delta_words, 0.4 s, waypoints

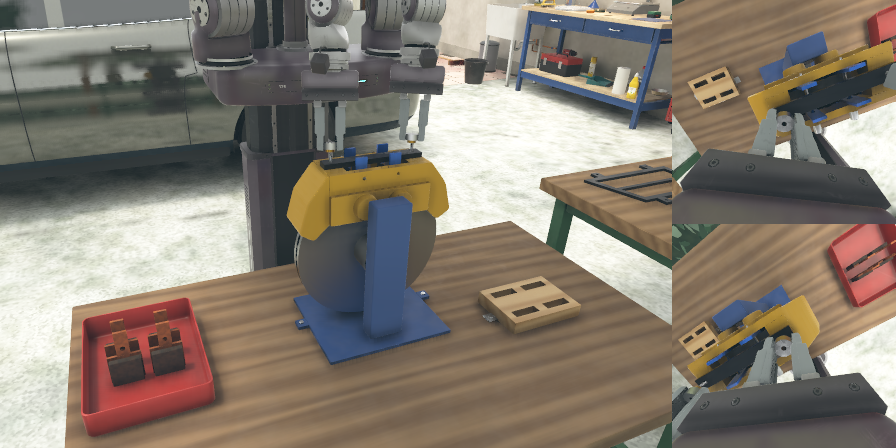R -6 298 889, 1 98 -21, -100 1 -2, 23. L 146 298 951, -4 98 -20, -99 0 16, 23. Base. Camera 1377, 1 46 89, 100 -1 0

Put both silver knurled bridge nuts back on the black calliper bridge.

R down 2 near 5 tipaway 0 close 23 L left 1 down 3 near 4 tipaway 0 close 23 B500500500
